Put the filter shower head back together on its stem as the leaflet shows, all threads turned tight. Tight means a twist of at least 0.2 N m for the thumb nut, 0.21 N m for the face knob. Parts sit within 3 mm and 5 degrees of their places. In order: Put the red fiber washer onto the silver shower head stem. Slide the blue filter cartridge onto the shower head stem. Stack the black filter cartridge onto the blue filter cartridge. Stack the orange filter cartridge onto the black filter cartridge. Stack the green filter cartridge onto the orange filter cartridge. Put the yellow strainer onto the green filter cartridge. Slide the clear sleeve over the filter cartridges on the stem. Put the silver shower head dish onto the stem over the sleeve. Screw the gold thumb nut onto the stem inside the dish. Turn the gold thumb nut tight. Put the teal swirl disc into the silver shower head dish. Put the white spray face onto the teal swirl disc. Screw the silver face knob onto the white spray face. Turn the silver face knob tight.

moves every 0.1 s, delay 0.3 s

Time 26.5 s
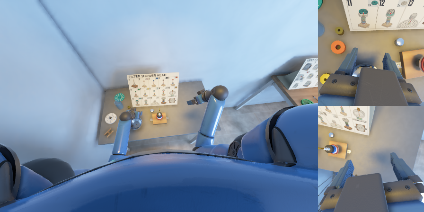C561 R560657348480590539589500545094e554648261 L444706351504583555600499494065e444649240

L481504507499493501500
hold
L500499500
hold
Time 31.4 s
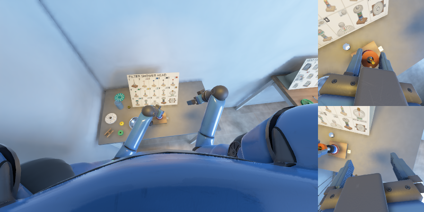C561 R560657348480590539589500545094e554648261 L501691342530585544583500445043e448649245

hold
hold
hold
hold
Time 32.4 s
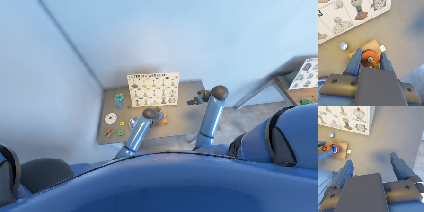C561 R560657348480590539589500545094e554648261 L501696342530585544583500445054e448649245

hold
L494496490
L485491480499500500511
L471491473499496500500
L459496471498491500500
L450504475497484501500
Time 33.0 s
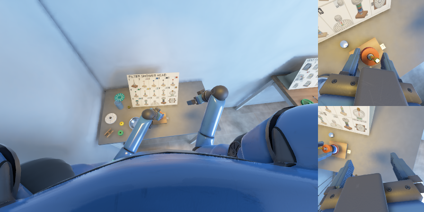C561 R560657348480590539589500545094e554648260 L498694338530585544583499445054e445649240

L445511482496479501500
L443514486496477501500
L442515486496477501500
L442515485495477501500
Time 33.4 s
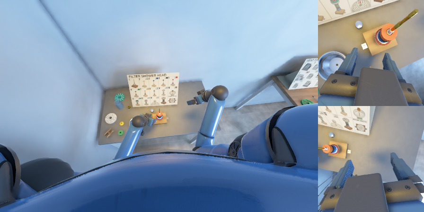C561 R560657348480590539589500545094e554648261 L475696327518587546595498468065e440648226

L442515484495477501500
L441515484496476501500
L441515484496476501500
L442514484495477501500
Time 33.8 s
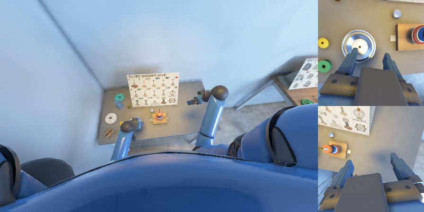C561 R560657348480590539589500545094e554648261 L452702321504590543600497498065e442646216

L445514485495478501500
L455512487496482501500
L467508491498486501500
L482504495499492501500
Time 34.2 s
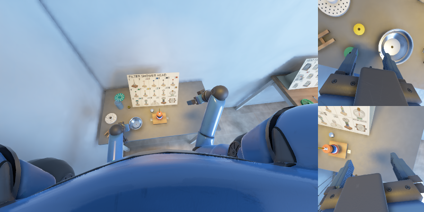C561 R560657348480590539589500545094e554648261 L425709313488593535594498535065e448646214

hold
L499500500
hold
L500502500
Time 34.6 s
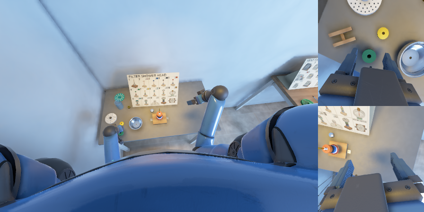C561 R560657348480590539589500545094e554648261 L419710311485593532590500544065e450646216

L500512500
L500522501
L500525501
L500522500500500500469
L500512499
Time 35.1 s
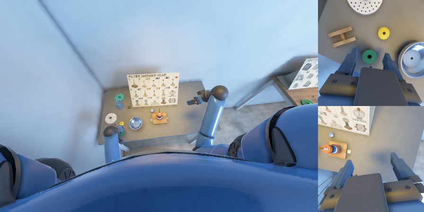C561 R560657348480590539589500545094e554648261 L418715311484593532590500544065e450646217

hold
hold
hold
hold
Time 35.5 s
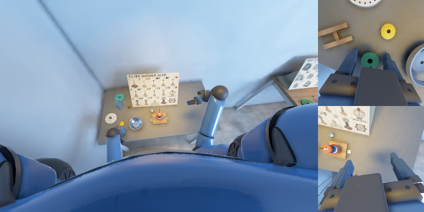C561 R560657348480590539589500545094e554648261 L419721311484593532590500544051e450647218

L500498501
L500487501
L504474502500501500500
L518466506500507500500
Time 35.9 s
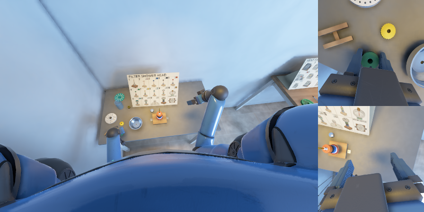C561 R560657348480590539589500545094e554648261 L419721311484593532590500544043e450647218

L532463512500513500500
L543466517500517500500
L549469519500520500500
L551470520500521499500
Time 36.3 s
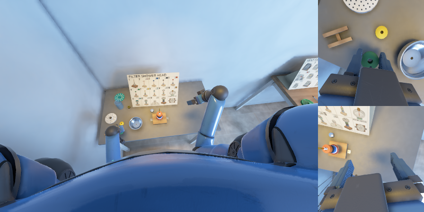C561 R560657348480590539589500545094e554648261 L426707314487593534594500535043e448646216

L551470521500521499500
L551470520499521499500
L552469519499522500500
L552469519500522500500
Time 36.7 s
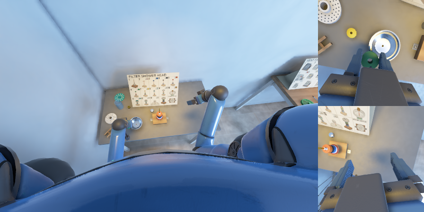C561 R560657348480590539589500545094e554648261 L448694323498593536600500505043e443648222

L552470520500521499500
L551470520500521499500
L551470519500521499500
L552473519500519499500
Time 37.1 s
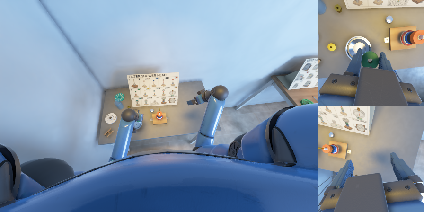C561 R560657348480590539589500545094e554648261 L470680331509593534596500473043e444649237

L551479519500516500500
L543489516500510500500
L531499512
L517502506
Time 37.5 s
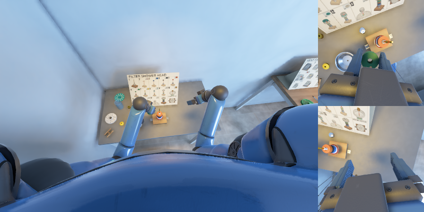C561 R560657348480590539589500545094e554648260 L493669339519593530585500447043e452647255

hold
hold
hold
hold
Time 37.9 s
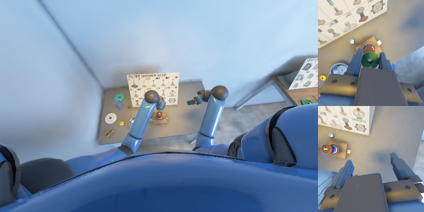C561 R560657348480590539589500545094e553648260 L502669342520594530583500444043e456645260

hold
L500513501
L499527500
L499536499
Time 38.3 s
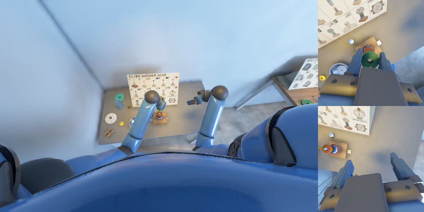C561 R560657348480590539589500545094e554648261 L502669343520593530583500444043e456645260

L500540500
L500534500
L500523499
L500517499
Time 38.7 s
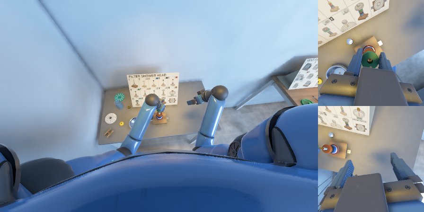C561 R560657348480590539589500545094e554648261 L502684343520594529583500444043e454646256

L500513499500500500511
L500506500
hold
hold
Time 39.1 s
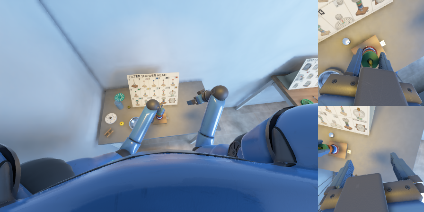C561 R560657348480590539589500545094e554648261 L502692342520593530583500444043e453647255

hold
hold
hold
hold
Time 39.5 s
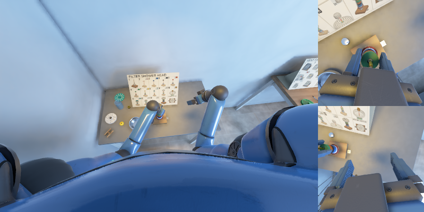C561 R560657348480590539589500545094e554648261 L502693343520593530583500444054e453647255

L493495490
L484491481
L471493476500496500500
L459497477500492500500
L449505485500487500500
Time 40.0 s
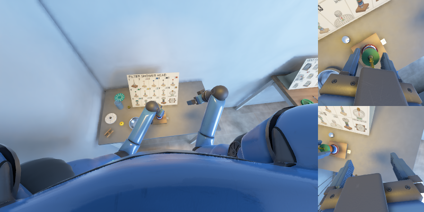C561 R560657348480590539589500545094e554648260 L498691338520593530583500444054e450648250

L444513495500483500500
L442517500500481500500
L443517501500481500500
L442517501500481501500
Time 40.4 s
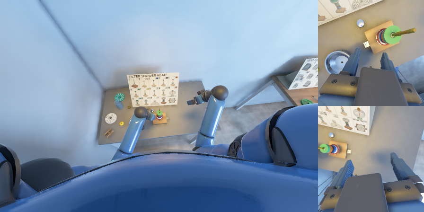C561 R560657348480590539589500545094e554648261 L477693332514593533592500461054e444649238

L442517500500480501500
L442517499500480501500
L441517500500481501500
L441517500500481501500
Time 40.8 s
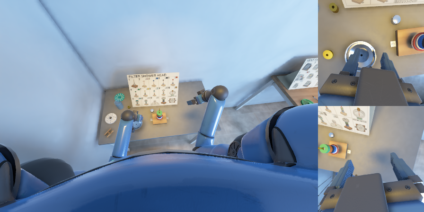C561 R560657348480590539589500545094e554648261 L449701332503593535600499493054e443649232

L444516500500481501500
L454513500500484501500
L467509500500489501500
L483504501500494501500
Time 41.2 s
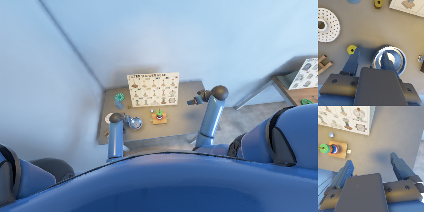C561 R560657348480590539589500545094e554648261 L427708332494594535598500518054e445649233

L495501501
L499500500
hold
L500502500
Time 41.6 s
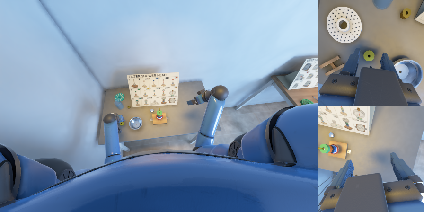C561 R560657348480590539589500545094e554648261 L418710332490593534596500528054e445649235

L500512500
L500522500
L500525499
L500521499501500500472
L500512500
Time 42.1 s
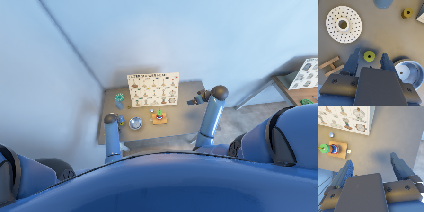C561 R560657348480590539589500545094e554648261 L418715332490594534596500528054e444649235

hold
hold
hold
hold
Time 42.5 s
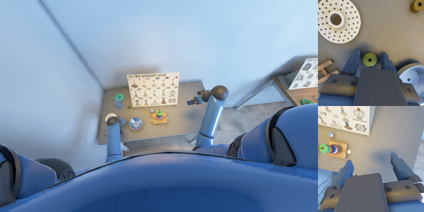C561 R560657348480590539589500545094e554648261 L418721332490593535596500528041e444649236

L500498500
L501487500
L504475500500501500500
L517467502500506500500
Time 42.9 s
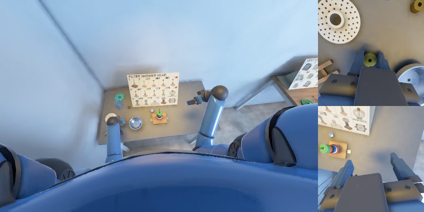C561 R560657348480590539589500545094e554648261 L418721332490593535596500528034e444649236

L532463504500511500500
L543465506499515499500
L549468507499517499500
L552469507500518500500
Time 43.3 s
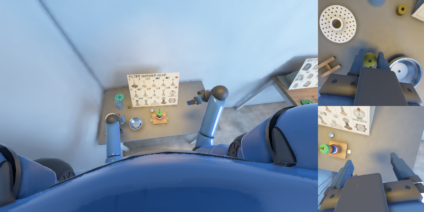C561 R560657348480590539589500545094e554648261 L425707333492593536598500520034e445649233

L552469507500518500500
L552470507500518499500
L552470507500518499500
L552469507500518499500
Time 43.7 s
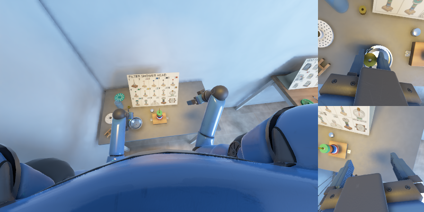C561 R560657348480590539589500545094e554648261 L447693335501593536600501494034e444649235

L553469507500518499500
L552469507500518499500
L553470507500518500500
L553474507500516500500
